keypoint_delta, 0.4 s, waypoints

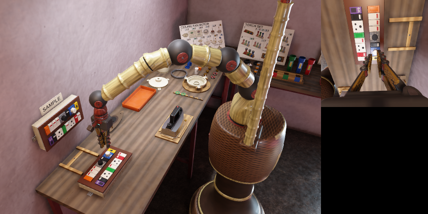R -282 978 978, -1 100 0, -90 -1 43, 16. Base. Camera 1122, 0 61 80, 100 0 0

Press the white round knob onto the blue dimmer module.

R497432417537500482461499519 B500500500
